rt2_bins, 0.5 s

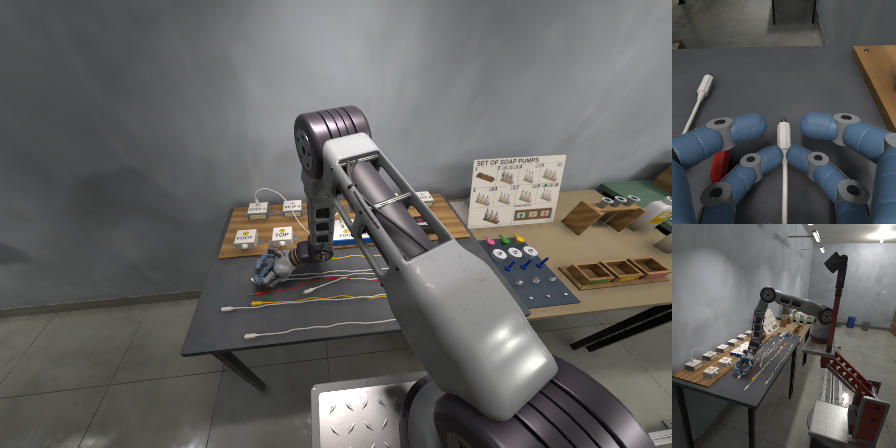R 676 403 28, -2 87 -50, 100 2 0, 22, tips 18 -19 131, 18 19 130, -18 9 146, -18 -9 145. Base. Head -6 45. Camera 231 182 692, 71 -7 -70, -10 -100 0

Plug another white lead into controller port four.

0 128 128 157 128 128 128 210 128 128 128 128 128 128 128 128 128 128 128 128 128 128 128 128 128
